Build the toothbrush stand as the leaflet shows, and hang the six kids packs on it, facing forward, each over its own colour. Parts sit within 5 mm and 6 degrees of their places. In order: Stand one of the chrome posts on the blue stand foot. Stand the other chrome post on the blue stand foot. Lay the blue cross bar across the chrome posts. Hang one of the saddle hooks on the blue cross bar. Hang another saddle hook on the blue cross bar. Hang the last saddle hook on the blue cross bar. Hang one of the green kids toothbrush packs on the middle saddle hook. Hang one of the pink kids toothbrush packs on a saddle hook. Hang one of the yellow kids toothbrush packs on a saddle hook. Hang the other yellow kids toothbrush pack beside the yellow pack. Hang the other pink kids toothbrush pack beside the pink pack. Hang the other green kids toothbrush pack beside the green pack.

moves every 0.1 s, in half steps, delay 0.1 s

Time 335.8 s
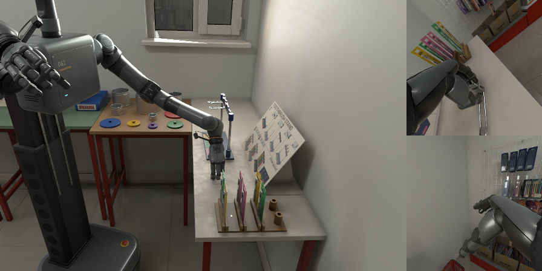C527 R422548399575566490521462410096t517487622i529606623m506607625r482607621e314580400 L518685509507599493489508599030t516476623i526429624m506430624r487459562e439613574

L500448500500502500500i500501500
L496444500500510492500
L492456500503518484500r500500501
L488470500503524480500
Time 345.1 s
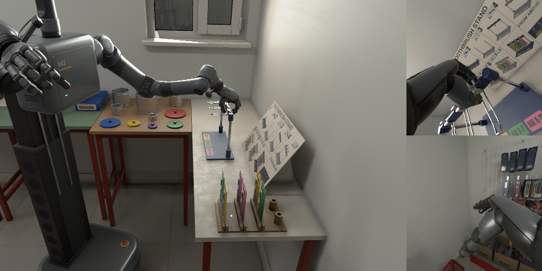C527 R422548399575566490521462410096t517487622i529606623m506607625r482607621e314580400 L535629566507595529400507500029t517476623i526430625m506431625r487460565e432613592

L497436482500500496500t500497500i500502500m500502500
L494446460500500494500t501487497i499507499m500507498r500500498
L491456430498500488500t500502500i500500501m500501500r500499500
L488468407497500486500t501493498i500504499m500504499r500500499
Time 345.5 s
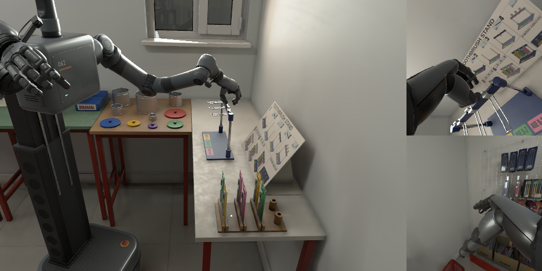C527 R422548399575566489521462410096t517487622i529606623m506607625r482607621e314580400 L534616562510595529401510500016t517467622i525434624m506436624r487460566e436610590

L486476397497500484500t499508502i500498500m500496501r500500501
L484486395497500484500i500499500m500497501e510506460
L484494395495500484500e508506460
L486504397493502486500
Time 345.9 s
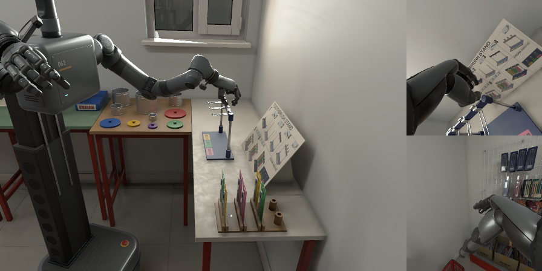C527 R422548399575566489521462410096t517487622i529606623m506607625r482607621e314580400 L532611540521594526402522499018t517469623i525435624m506436624r487460566e438612581

L486514399491504486500
L486524397488504488500
L486532401486504491500
L486536403484504495500
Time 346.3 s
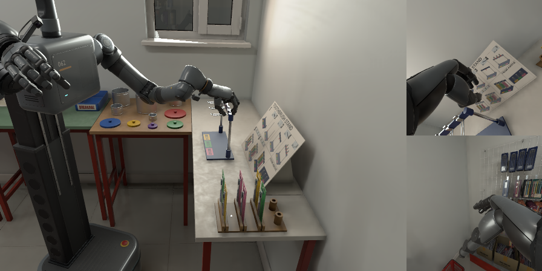C527 R422548399575566489521462410096t517487622i529606623m506607625r482607621e314580400 L529613517531593519405532499021t516472623i525434624m506435625r487460566e438614571

L486538403482504499500e496504454
L488534403482504505500
L490532404480504509500
L490534402479504513500e516480457
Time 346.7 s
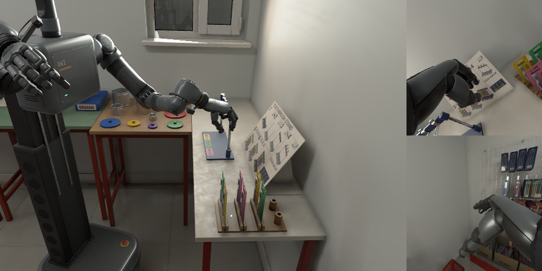C527 R422548399575566489521462410096t517487622i529606623m506607625r482607621e314580400 L526621495531595507405532498021t516472623i525434624m506435625r487460566e437615560

L492532402479504517500e533462471
L493532412479502519500e537456475
L493536420479502519500e535456477
L496538440483502515500e527464485
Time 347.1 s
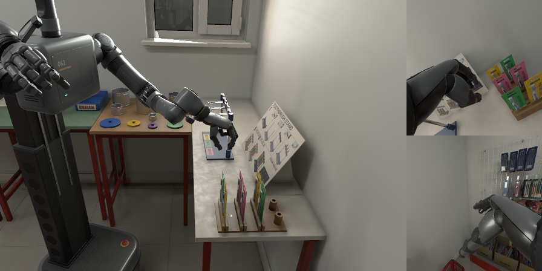C527 R422548399575566489521462410096t517487622i529606623m506607625r482607621e314580400 L523628473519598491402519496021t516472623i525434624m506435625r487460566e443608552

L499538466490500510500e514480491
L499530486494500506500
L498514496
hold
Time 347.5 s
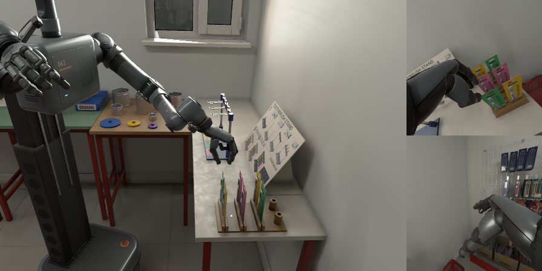C527 R422548399575566490521462410096t517487622i529606623m506607625r482607621e314580400 L522636463511598483401511496021t516472623i525434624m506435625r487460566e446604549

hold
hold
L500520498t500495500i500504500m500505500
L502540496
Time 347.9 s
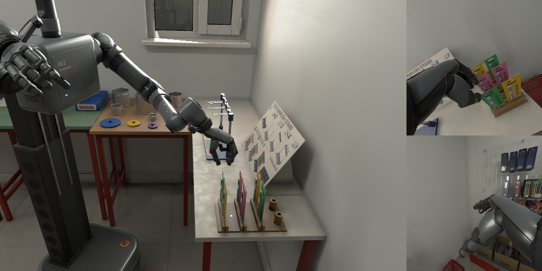C527 R422548399575566490521462410096t517487622i529606623m506607625r482607621e314580400 L522637463511598483401510496021t516472623i525434624m506435625r487460566e446604549

L502544498498500500500t500495500i500504500m500505500
L500534500t500496500i500504500m500505500
L498518500t500496500i500504500m500505500
Lt500496500i500504500m500505500
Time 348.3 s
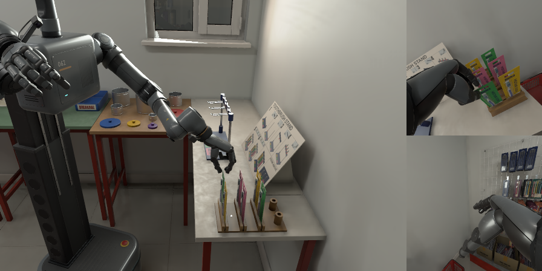C527 R422548399575566490521462410096t517487622i529606623m506607625r482607621e314580400 L522645462511598482401510496008t516466623i525440624m506442625r487460566e444606548

L500500502t500496500i500505500m500505500
Lt500496500i500505500m500505500
Lt500501500i500505500m500501500
Lt501493498i500503499m500504498
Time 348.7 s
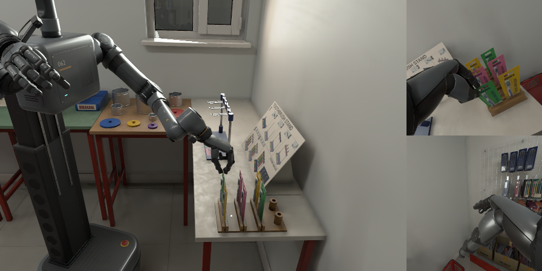C527 R422548399575566490521462410096t517487622i529606623m506607625r482607621e314580400 L522645462511598482401510496001t516463624i524445625m506446625r487460566e444606548

Lt503478491i499509496m500510494r500500498
Lt505465482i499515492m500516490r500500497
L500494500t506463479i499517491m500518488
L500470500t506464480i499518491m500519488r500500497
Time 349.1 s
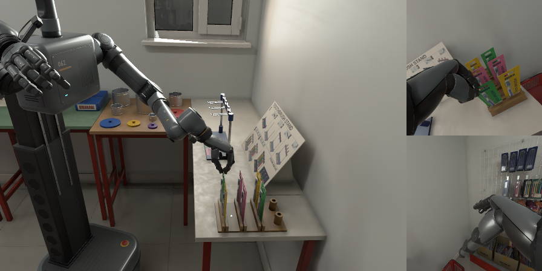C527 R422548399575566490521462410096t517487622i529606623m506607625r482607621e314580400 L522645463511598482401510496000t516460623i524447624m506447624r487460564e444606548

L500442502t506465481m500519489r500500497
L495428514r500500497
L493428532r500500497e515492533
L488440560e510502554
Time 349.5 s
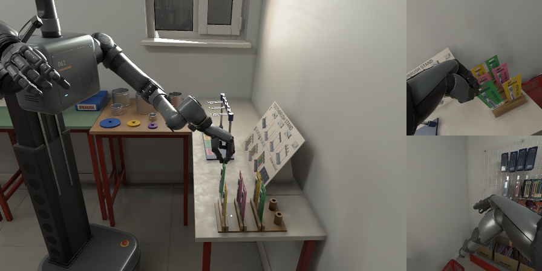C527 R422548399575566490521462410096t517487622i529606623m506607625r482607621e314580400 L522633465511598482401510496000t516460623i524446624m506447625r487460561e446605550

L483450581r500499497e499512572
L480460595e491518580
L480464599e487516582
L480470601502500500500r500499499e481514583
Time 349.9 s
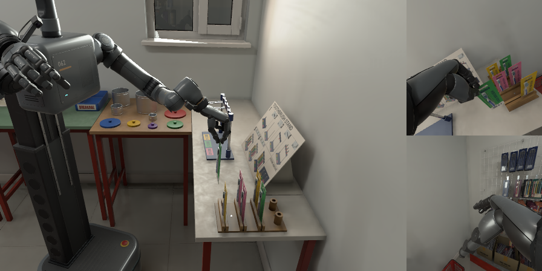C527 R422548399575566490521462410096t517487622i529606623m506607625r482607621e314580400 L518623483512598482401511496000t516460623i524446624m506447625r487459557e446607564

L480472601502500498500e477510581
L478476603502498498500e471508583
L478480605500498498500
L478484605500500496500
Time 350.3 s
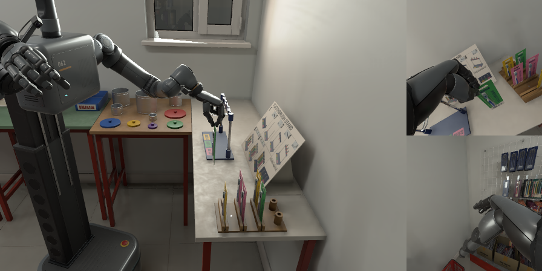C527 R422548399575566490521462410096t517487622i529606623m506607625r482607621e314580400 L514617505514597482401513495000t516460623i524446624m506447625r487458557e441609582

L478490605502500496500
L478498605502498496500
L480504605500498494500
L478510603500498494500
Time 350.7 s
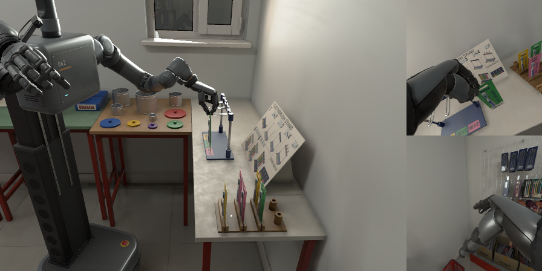C527 R422548399575566490521462410096t517487622i529606623m506607625r482607621e314580400 L509615528518597483402517494000t516460623i524446624m506447625r487458557e429610600

L478514603502498494500e419488573
L478518603502500494500
L478522601500500494500
L478528601500498492500
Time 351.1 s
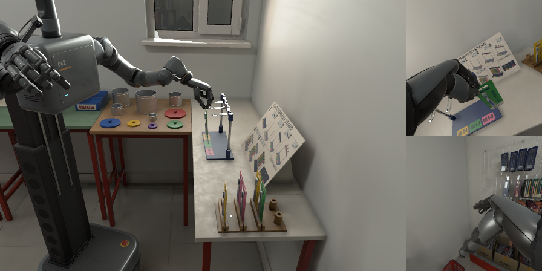C527 R422548399575566490521462410096t517487622i529606623m506607625r482607621e314580400 L505618551523596484403522494000t516460623i524446624m506447625r487458557e411608616

L480530599502498492500
L484530595502498494500
L491528590500498494500
L503526582
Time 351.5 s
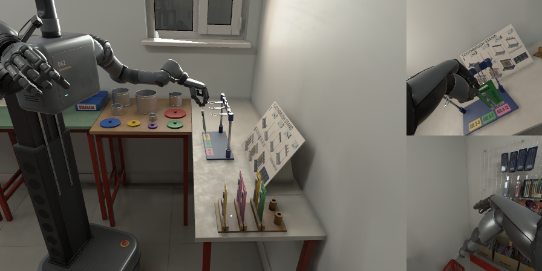C527 R422548399575566490521462410096t517487622i529606623m506607625r482607621e314580400 L501624573528595485404527493000t516460623i524446624m506447625r487458557e390606624

L513522571500498496500e474482511
L520514555e492484512
L519510539e504490506
L511504520e506496502
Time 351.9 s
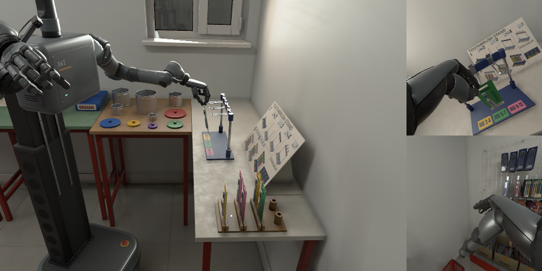C527 R422548399575566490521462410096t517487622i529606623m506607625r482607621e314580400 L504629587531594485405530492000t516460623i524446624m506447625r487458557e383603626

L504500506502500500500e504500500
hold
hold
hold
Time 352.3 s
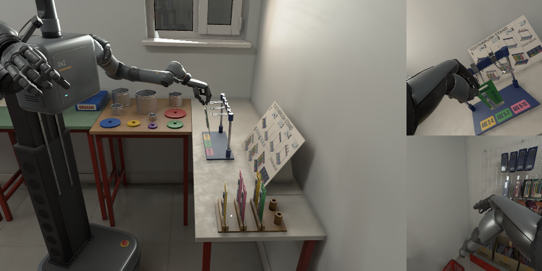C527 R422548399575566490521462410096t517487622i529606623m506607625r482607621e315580400 L505629589530594485405530492000t516460623i524446624m506447625r487458557e384602627

hold
L512506500500502498500
L524512503502502498500
L528512505
L526508503
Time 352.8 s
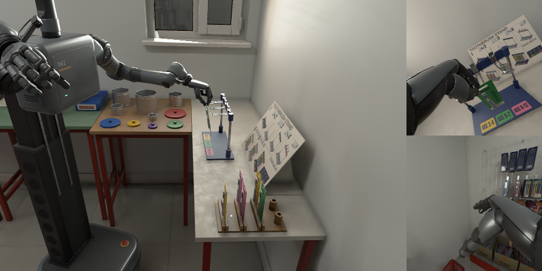C527 R422548399575566490521462410096t517487622i529606623m506607625r482607621e315580400 L507630589531594486405530493000t516460623i524446624m506447625r487458557e386603626

L522504503
L520502503
L512502500t507465481m500519488r500499500
hold
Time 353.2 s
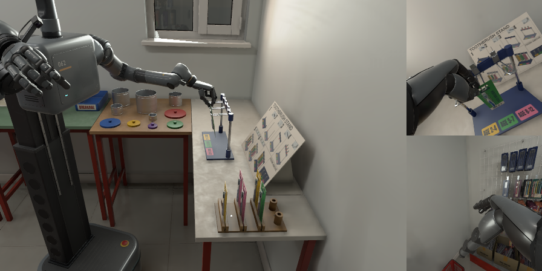C527 R422548399575566490521462410096t517487622i529606623m506607625r482607621e315580400 L513632590531594486405530493000t516460623i524446624m506447625r487458557e390603626

hold
hold
L514498503500498506500
L528498503500496510500
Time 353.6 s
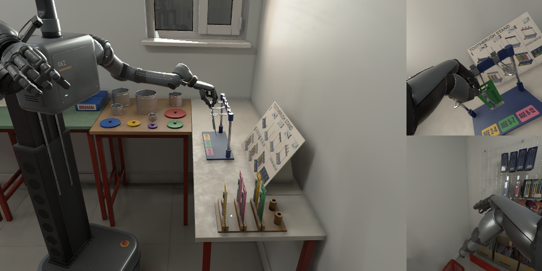C527 R422548399575566490521462410096t517487622i529606623m506607625r482607621e315580400 L513632589531594486405530493000t516460623i524446624m506447625r486457557e391603626

L534496501500496510500
L530498501500498510500
L516498503500498506500
hold
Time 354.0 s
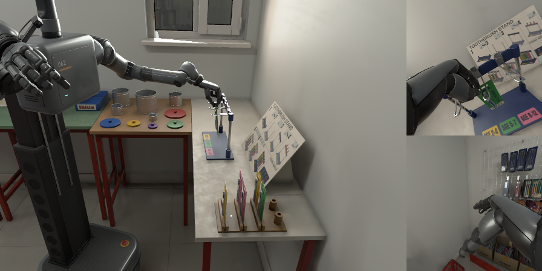C527 R422548399575566490521462410096t517487622i529606623m506607625r482607621e315580400 L519632590524596486403523491000t516460623i524446624m506447625r486457557e400601626

L498498500
hold
Lt505473487i499514494m500515491
Lt502490496i500505498m500505497
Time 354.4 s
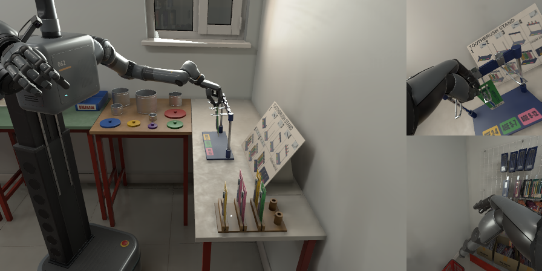C527 R422548399575566490521462410096t517487622i529606623m506607625r482607621e315580400 L520631590523596486403522490000t516460623i524446624m506447625r486457557e400601626

Lt500501500i500499500m500499500
hold
Lt500501500i500499500m500498500
Lt500501500i500499500
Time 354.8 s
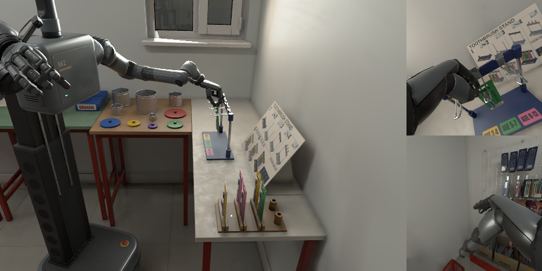C527 R422548399575566490521462410096t517487622i529606623m506607625r482607621e315580400 L520631590523596486403522490001t517462623i524444624m506446625r486457557e400601626

hold
hold
hold
hold
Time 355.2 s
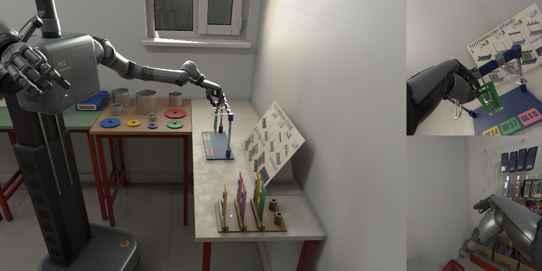C527 R422548399575566490521462410096t517487622i529606623m506607625r482607621e315580400 L520631590523596486403522490003t517463623i524443624m506444625r486457557e400601626

Li500501500
Li500500499m500498500r500501503
Li500500499r500502504
Li500499500
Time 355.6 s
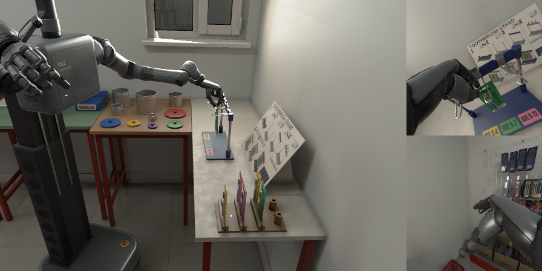C527 R422548399575566490521462410096t517487622i529606623m506607625r482607621e315580400 L520631590523596486403522490003t517463623i524444624m506444625r486457557e400601626

Lr500501503
Lt500501500r500501504
Lr500501505
hold
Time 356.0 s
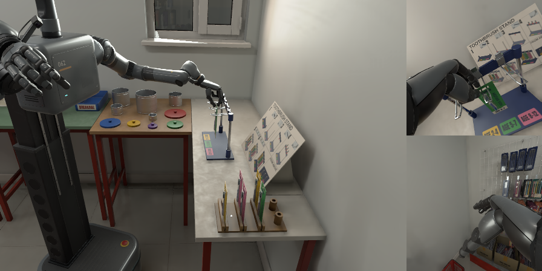C527 R422548399575566490521462410096t517487622i529606623m506607625r482607621e315580400 L520631590523596486403522490004t517463623i524443624m506443625r487459562e400601626

Lr500500502
Lr500500501
hold
hold
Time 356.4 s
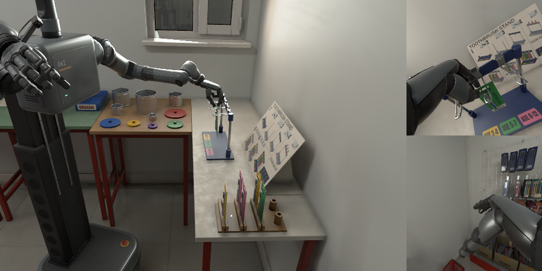C527 R422548399575566490521462410096t517487622i529606623m506607625r482607621e315580400 L520631590523596486403522490005t516464623i524443624m506443625r487460566e400601626

hold
hold
L496474498t500506501i501494501m500494500
L492450492t500508501i501492501m500492500
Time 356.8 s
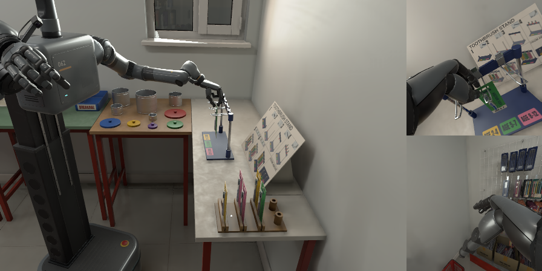C527 R422548399575566490521462410096t517487622i529606623m506607625r482607621e315580400 L520631590523596486403522490005t516464623i524443624m506443625r487460566e400601626

L491452472t500507500i501493500e506484508
L490470448500502498500e512496498
L493486420500502496500
L494500400500502494500
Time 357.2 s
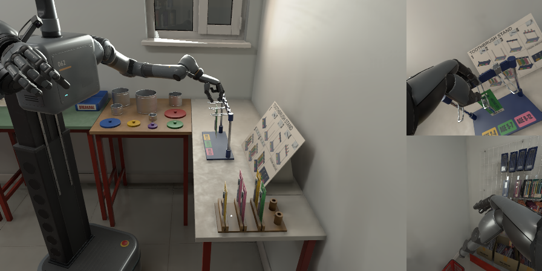C527 R422548399575566489521462410096t517487622i529606623m506607625r482607621e314580400 L518622584524596486403523491020t516471624i525435625m506435625r487460566e402598627

L498506390500502492500
L500508390500502494500
L502508390500502494500
L506508390498502494500
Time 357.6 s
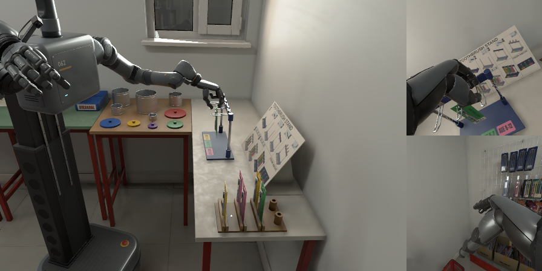C527 R422548399575566489521462410096t517487622i529606623m506607625r482607621e314580400 L517623561528595486404527492021t516472623i525435624m506435625r487460566e409606619

L510510390498502494500e552528440
L516510393e552522438
L520508393500502496500e555520428
L524508393500502496500e553516424
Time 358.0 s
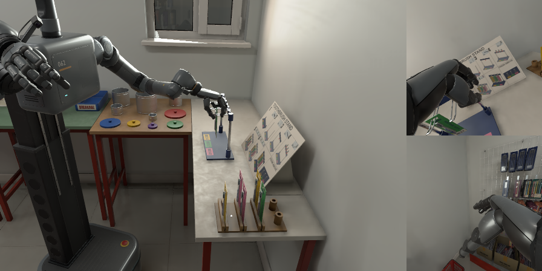C527 R422548399575566489521462410096t517487622i529606623m506607625r482607621e314580400 L520625537532594485405531493021t516472623i525435624m506435625r487460566e421613605

L528508393e553510420
L530506395498502502500e551502416
L530508395498502504500e549494414
L528508397498502506500
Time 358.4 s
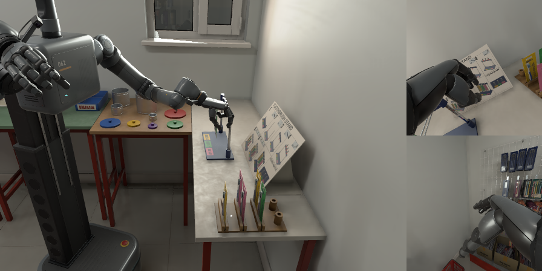C527 R422548399575566489521462410096t517487622i529606623m506607625r482607621e315580400 L526626513532594485405531494021t516472623i525435624m506435625r487460566e433615588

L528506397498502510500
L530506395498500512500
L530506395497500514500
L528508397497502516500
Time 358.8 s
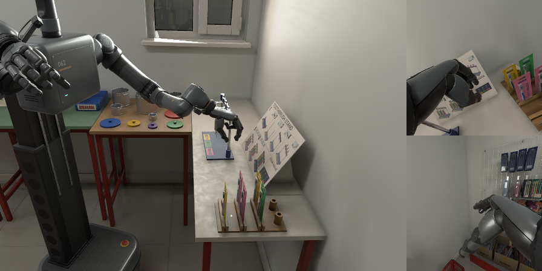C527 R422548399575566489521462410096t517487622i529606623m506607625r482607621e314580400 L532628489525595484403525495021t516472623i525435624m506435625r487460566e442611567

L526512401497502516500e530444403
L523518413497500514500e527434417
L520524441498500510500e516448439
L513530470498500506500
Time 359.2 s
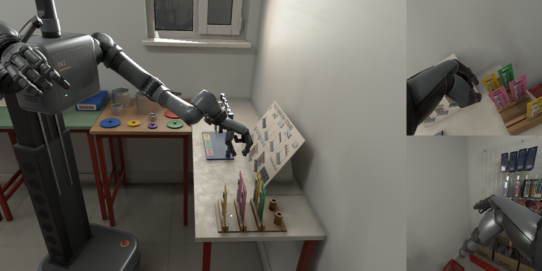C527 R422548399575566489521462410096t517487622i529606623m506607625r482607621e314580400 L537631467513598483401513496021t516472623i525435624m506435625r487460566e449599545

L504522490
hold
hold
hold
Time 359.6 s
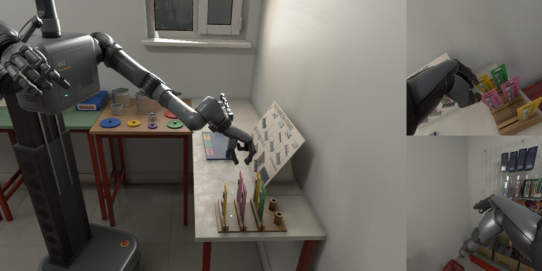C527 R422548399575566490521462410096t517487622i529606623m506607625r482607621e314580400 L538635463511598482401510496021t516472623i525435624m506435625r487460566e449595540

L502526502t500498500i500502500m500503500
L504548504t500495500i500504500m500505500
L502550502i500504500m500505500
L500536500t500496500i500505500m500505500
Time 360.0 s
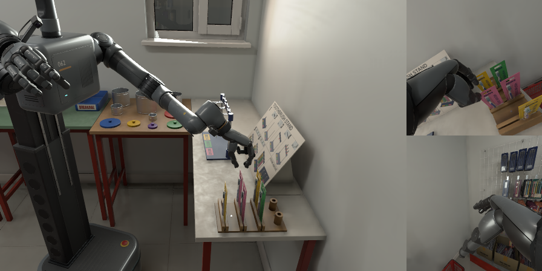C527 R422548399575566490521462410096t517487622i529606623m506607625r482607621e315580400 L538641463511598482401510496017t516470623i525436625m506437625r487460566e448596539

L498520500t500496500i500505500m500505500
Lt500496500i500505500m500506500
Lt500496500i500505500m500506500
Lt500496500i500505500m500505500
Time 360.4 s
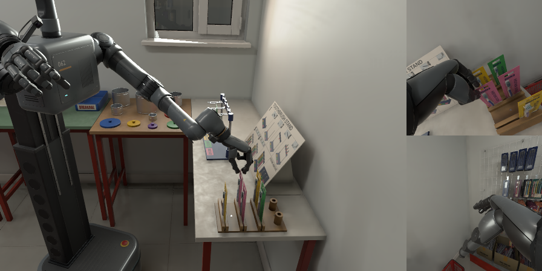C527 R422548399575566490521462410096t517487622i529606623m506607625r482607621e315580400 L538646463511598482401510496005t517465623i524442625m506444625r487460566e447597538

Lt500496500i500505500
Lt502487495i500506497m500507496r500500499
Lt504473488i499512494m500513492r500500497
Lt506464479i499517490m500518488
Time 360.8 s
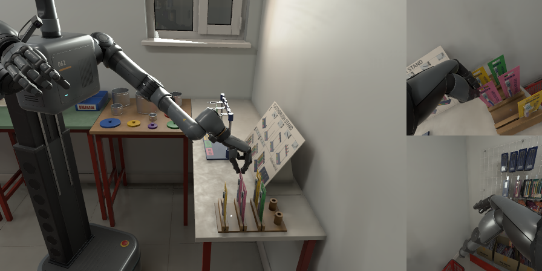C527 R422548399575566490521462410096t517487622i529606623m506607625r482607621e314580400 L538645463511598482401510496000t517462624i524447625m506447625r487460566e447597538

L500494500t505465480i499517491r500500497
L500468500i499518491m500519488r500500497
L500442502t506466481r500500497
L493434516500498500500r500500497
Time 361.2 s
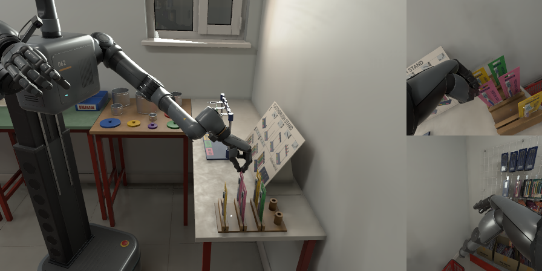C527 R422548399575566490521462410096t517487622i529606623m506607625r482607621e314580400 L538643463511598482401510496000t516460622i524447624m506447625r487460562e447597539

L485442531502498498500
L476464559502498496500r500499497
L467482583500498492500e490544598
L462494599500498492500e482546609
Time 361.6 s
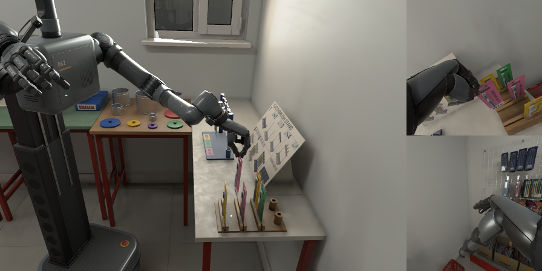C527 R422548399575566490521462410096t517487622i529606623m506607625r482607621e314580400 L535631470513598483401512495000t516460622i524446624m506447624r487460559e449600549

L458498604502500492500r500499499
L458498604502498492500
L456498604502498492500
L458498602502498492500
